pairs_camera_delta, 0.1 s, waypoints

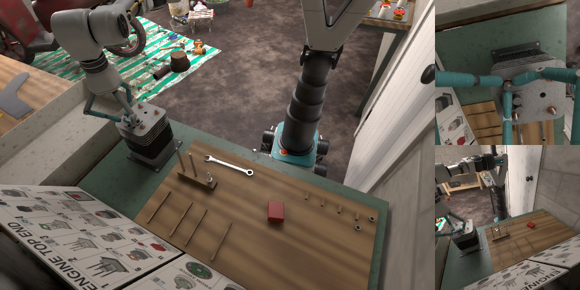R -277 -63 736, 8 62 78, 94 -31 15, 17, tips 0 -15 168, 13 7 167, -13 7 167. Base. Camera 662, -7 -62 -78

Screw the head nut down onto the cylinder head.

position x=-1 y=-1 z=+0 grip=+1 thumb thumb_x=+0 thumb_y=+0 thumb_z=+0 index index_x=+0 index_y=+0 index_z=+0 middle middle_x=+0 middle_y=+0 middle_z=+0 | base forward=+0 left=+0 turn_left=+0.0
